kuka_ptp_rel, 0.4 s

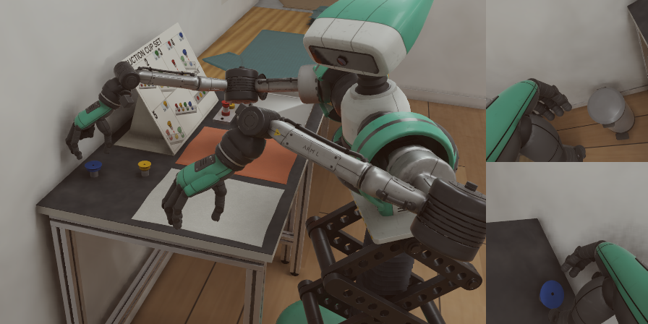R joints 89 26 -55 59 56 -69 10, 746 -177 76, 0 -1 -100, 96 27 -1, 54, tips 15 12 124, 24 81 126, 6 81 125, -10 40 66, -21 39 59. L joints 3 105 32 127 88 -70 47, 479 276 192, 0 -1 -100, -100 1 0, 52, tips 15 -14 124, 21 -80 126, 4 -81 125, -12 -81 122, -27 -83 109. Torso joints 151. Base. Camera 489 1087 772, -9 -86 -50, -100 8 4

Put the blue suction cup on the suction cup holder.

R: PTP_REL {A1 -3.39, A2 0.04, A3 -0.38, A4 -0.16, A5 -1.48, A6 3.33, A7 0.49}
L: PTP_REL {A1 0.05, A2 -0.09, A3 -0.01, A4 0.01, A5 -0.02, A6 -0.05, A7 -0.04}
L: GRIP(52.4)
